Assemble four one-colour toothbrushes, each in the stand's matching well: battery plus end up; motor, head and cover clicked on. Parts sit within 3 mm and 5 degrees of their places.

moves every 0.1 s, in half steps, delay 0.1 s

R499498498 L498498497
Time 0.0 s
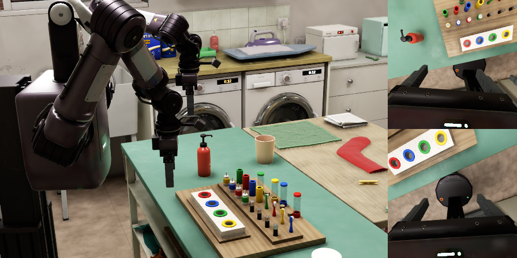C519 R477648584500600500501500400110e457534522 L492623660500600500501500400110e423544692

R498496497 L498496497
R498488497e501490502 L499488498e504488499
R496478498e504478502 L497476500e504476499
R497468500e504468502 L496466498e504466499
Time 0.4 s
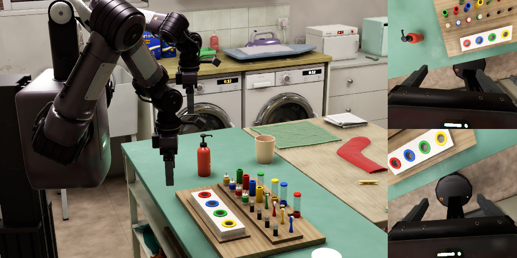C519 R477646584500600500501500400110e457533522 L492621660500600500501500400110e423543692

R498460497e501462502 L496458498e503460498
R499450498e496458498 L498450497e502456496
R499450498e496458498 L498448497e501456494
R498456497e500460500 L498454497e502458496
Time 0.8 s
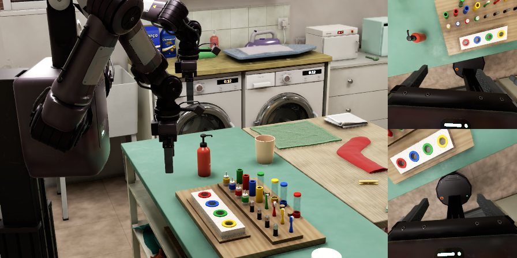C519 R477637584500600500501500400110e456525521 L492611659500600500501500400110e423535691

R496460498e503462500 L499460498e504460499
R497460500e503462500 L499460498e504460499
R499462498e504462502 L497462500e504460499
R498460497e501460502 L496460498e504460499
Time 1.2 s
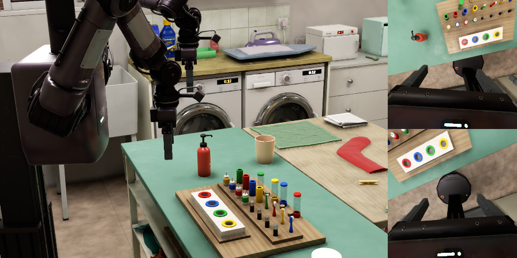C519 R477627584500600500501500400110e456516521 L492602660500600500501500400110e423526691

R496462498e502462503 L498460497e504460499
R496460498e501462502 L498460497e503460498
R498462497e503462500 L496462498e504460499
R498460497e504462502 L496460498e504460499
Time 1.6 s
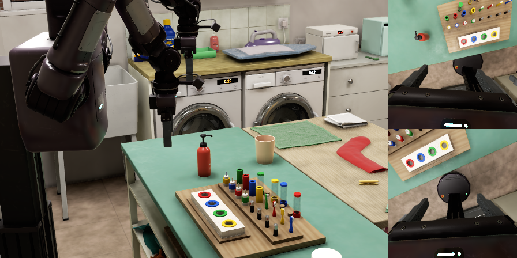C519 R477619584500600500501500400110e456507521 L492594660500600500501500400110e422517691

R498460497e502462503 L498458497e504460499
R499460498e501462502 L498458497e504460499
R499458498e501462502 L496458498e503460498
R496462498e502462503 L496462498e503460498
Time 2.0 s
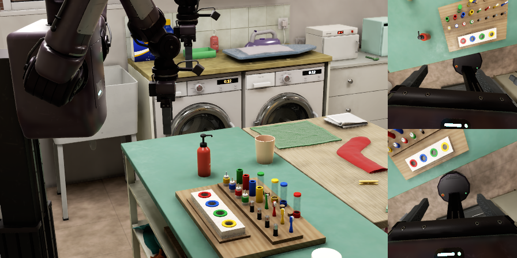C519 R477610584500600500501500400110e456498521 L492585659500600500501500400110e423508691

R496462498e502462503 L498460497e504460499
R498460497e503462500 L498458497e504460499
R499460498e503462500 L499460498e504460499
R498468497e506464505 L498468497e506462501
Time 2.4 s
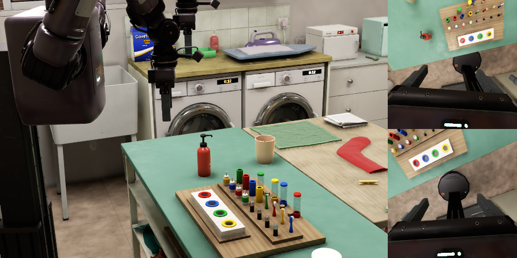C519 R477601584500600500501500400110e456489521 L492576659500600500501500400110e422499691

R498478497e509470509 L496478498e507468503
R497488500e506484505 L496488498e506482501
hold
hold
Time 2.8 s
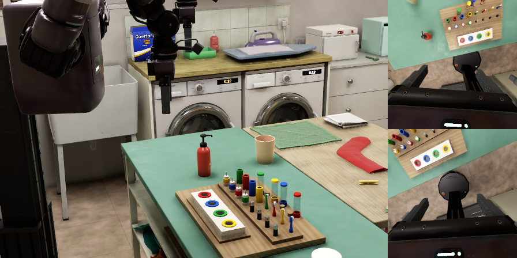C519 R477597584500600500501500400110e457483522 L492572660500600500501500400110e423493692

hold
L498496497
hold
R498498497 B500501503
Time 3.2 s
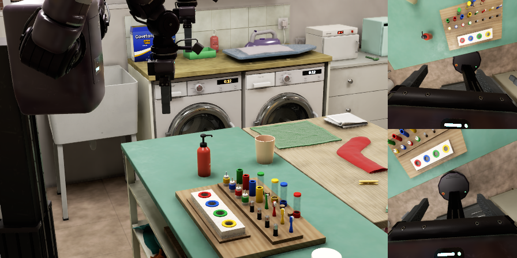C519 R477597584500600500501500400110e457483522 L492572659500600500501500400110e423493692

B500505512
B501510524
B501515535
B501519545
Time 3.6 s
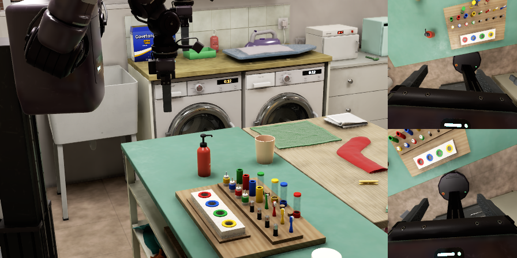C519 R477597589500600500506500400110e459483526 L488572666500600500506500400110e419493695

B501522554
B501525562
B501528568
B501530572
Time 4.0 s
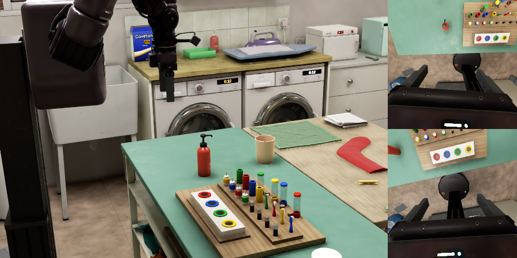C519 R475597614500600500523500403110e468483546 L472572692500600500523500403110e401493706

B501531575
B500531575
B500530574
B501529572
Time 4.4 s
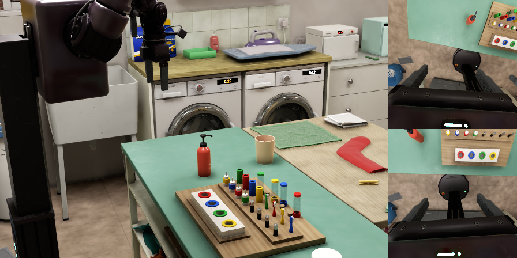C519 R465597645500600499545500411110e474483576 L445572720500600500545500411110e372493716

B501527567
B501525560
B501521552
B501517543
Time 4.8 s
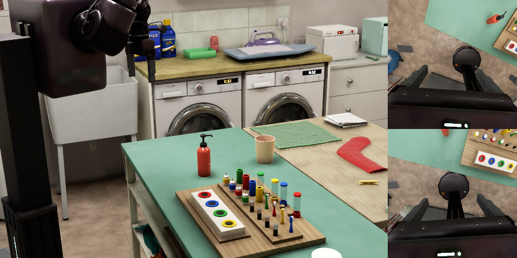C519 R451597669500600499562500422110e474483604 L416572737500600500562500422110e345493720

B501513533
B501509522
B500505510
hold
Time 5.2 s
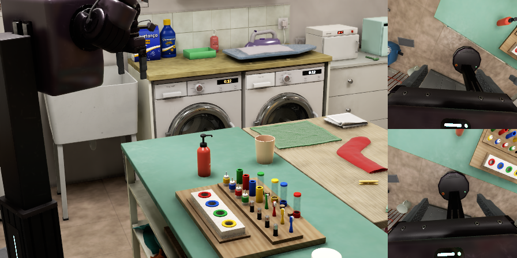C519 R444597678500600499569500427110e472483618 L403572743500600500569500427110e331493719

hold
hold
hold
hold
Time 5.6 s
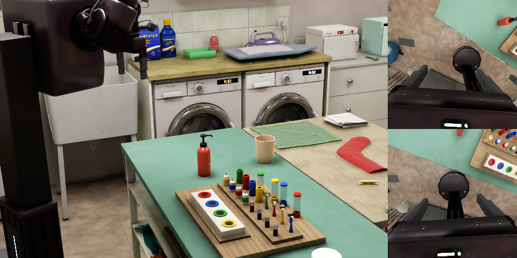C519 R444597677500600500569500428110e471483619 L403572743500600500569500428110e330493719

hold
hold
hold
hold
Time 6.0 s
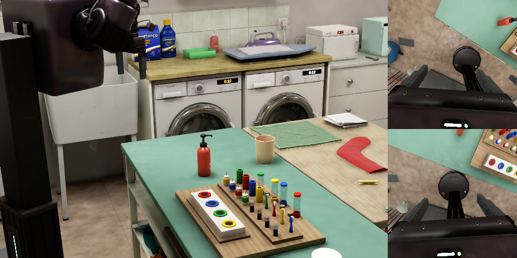C519 R443597678500600499569500428110e471483619 L402572744500600500569500428110e330493719

hold
R499498498500502500500
R498498501500504500500
R500500503501508502500
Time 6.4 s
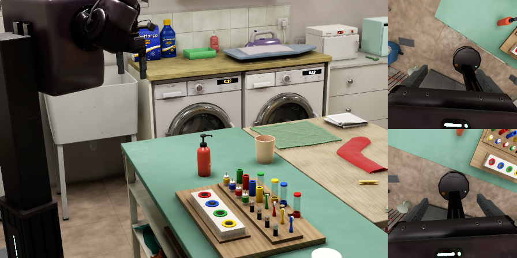C519 R444597678500600499568500427110e471483619 L403572743500600500569500428110e330493719

R501498504504514502500
R502498506504520502500
R503498508502524503500
R504496512502526503500
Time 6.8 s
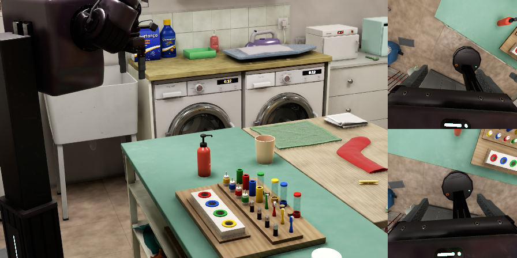C519 R444597680499600501561502421110e473484619 L402572743500600500569500428110e330493719

R503496515503530505500
R502498516503536505500
R506498518503540505500
R508496521505544507500e515510504
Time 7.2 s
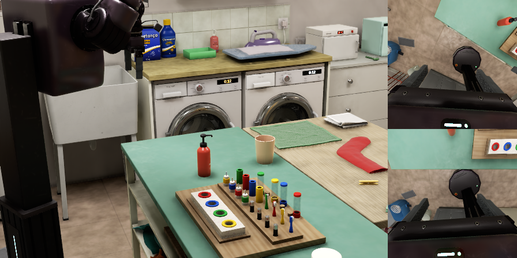C519 R445596684496600504536505407110e476486620 L402572743500600500569500428110e330493719

R508496521505548507500
R511496522503552508500
R512498523503556510500
R515498524504560512500
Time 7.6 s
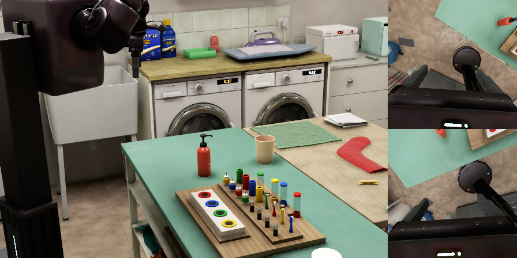C519 R447596690492599509498509400110e480489621 L402572743500600500569500428110e330493719

R517498524503562510500e521518502
R521500526501566512500e518518504
R521500526500570514500e523522505
R525502524499572516500e528526505
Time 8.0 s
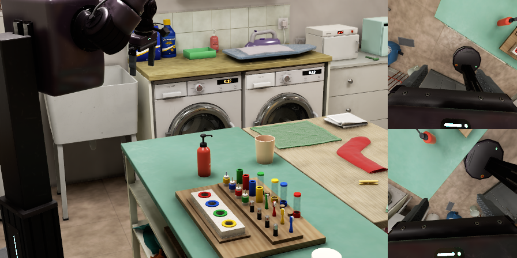C519 R451596697489598515449507414110e485494622 L402572743500600500569500428110e330493719

R530504525499574516500e525528504
R533506526497578517500e525530504
R535508522497580520500e527530503
R538510519497582520500e526530501
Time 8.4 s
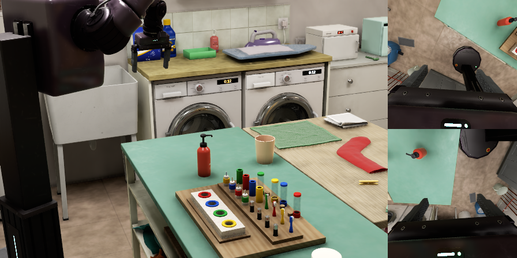C519 R458597703486597520410496457110e491500622 L402572743500600500569500428110e330493719

R542514517494584519500e524532503
R543516516492586520500e524534503
R547518513492586520500e524534500
R549520510492588520500e524536500
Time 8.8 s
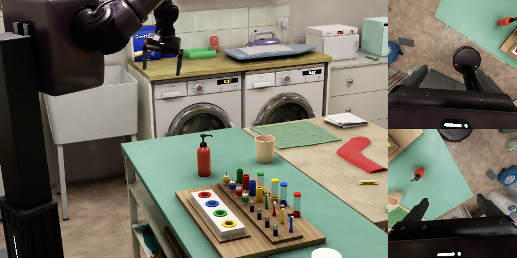C519 R467601708486596524404480522110e497506622 L402572743500600500569500428110e330493719

R551524506492590520500e523536498
R551526503491588521500e520536498
R553530499491588521500e520538498
R554532496491590521500e519536496
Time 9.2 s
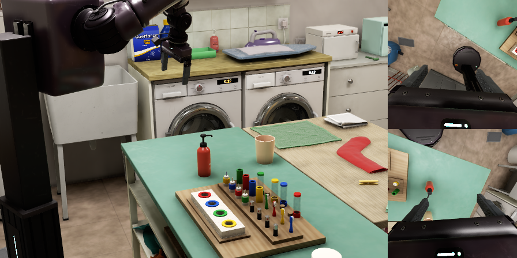C519 R477606710487596526437472573110e502514621 L402572743500600500569500428110e330493719

R555534490491590521500e518536494
R554538486490588520500e517536496
R553540482490586520500e513536498
R554540479488586518500e514536495
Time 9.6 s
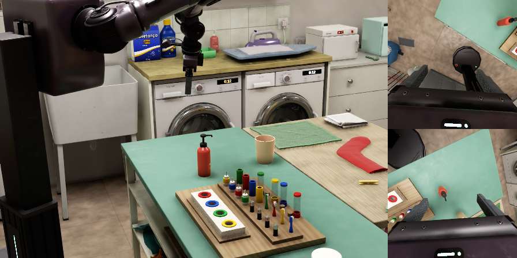C519 R491615708490596526512475596110e506522619 L402572743500600500569500428110e330493719

R553542474488586518500e514540492
R551542471490584517500e511536495
R548544468489580515500e510532493
R546542465489578513500e508532494
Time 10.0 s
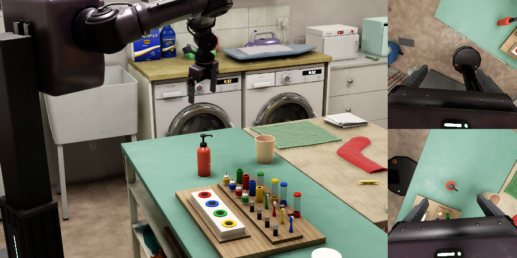C519 R503625703493597523571489569110e509530617 L403572743500600500569500428110e330493719

R542542463488576511500e509532491
R541542461488574511500e507530495
R538542460490572510500e505528494
R536540457490568507500e506530491
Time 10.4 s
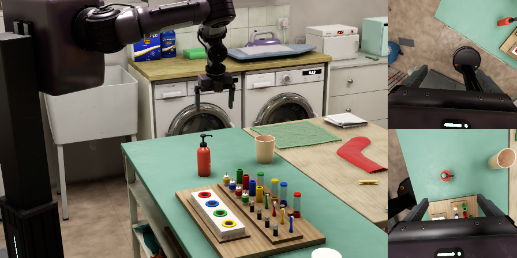C519 R513635695496598517598501518110e511537615 L403572743500600500569500428110e330493719

R533538457490564507500e504524492
R530536459492560506500
R527534459491558504500
R524530458491554504500
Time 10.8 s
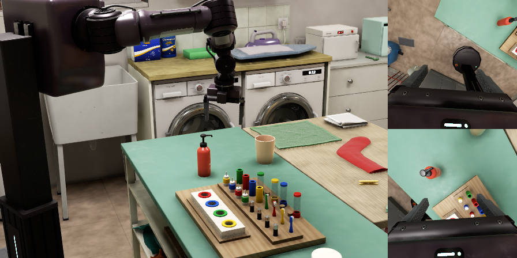C519 R521644687498599511595505469110e513543612 L403572743500600500569500428110e330493719

R522528462492548503500e503516498
R519526464493544500500e500512500
R514524465493540500500e502516499
R513520466494534502500e503516498
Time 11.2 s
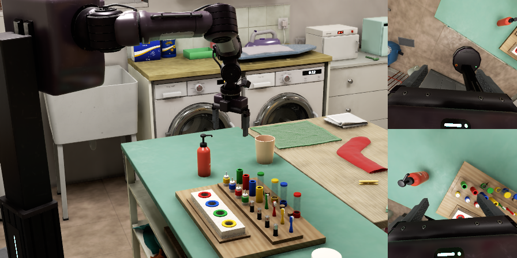C519 R526650678499600505577504436110e513547610 L403572743500600500569500428110e330493719

R512516472496530501500e502514499
R510514476496526498500e500510500
R508512480496522498500
R504510482497516500500
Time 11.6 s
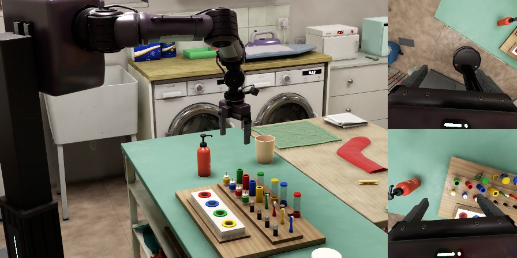C519 R528654673500600501561501421110e513549608 L403572743500600500569500428110e330493719

R502506489498512501500
R501502492498508501500
hold
hold
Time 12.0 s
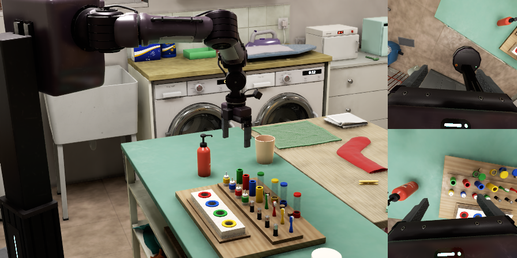C519 R529656671500600500554500416110e513551607 L403572743500600500569500428110e330493719

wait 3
R498496497
hold
hold
R507516485502500499460
R515536470502500499460
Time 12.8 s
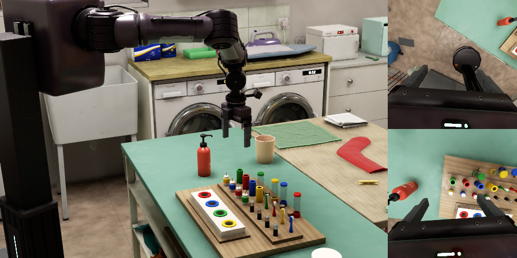C519 R529655671500600500554500416110e514550607 L403572743500600500569500428110e330493719

R525558455500500500460
R531572451
R525566460500500500460e495528503
R513550476500500497460
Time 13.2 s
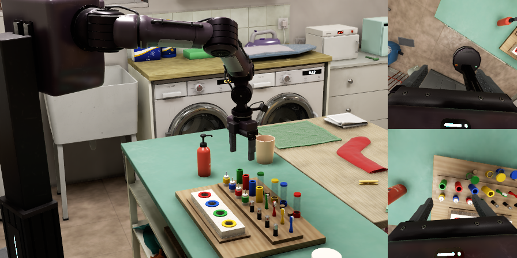C519 R535668662500600500554500416081e513556604 L403572743500600500569500428110e330493719

R503526490500500497467
hold
hold
hold
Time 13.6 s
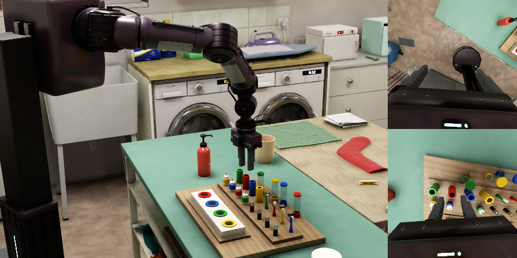C519 R537675659500600500554500416037e513559605 L403572743500600500569500428110e330493719

hold
hold
R499512498
R497526500
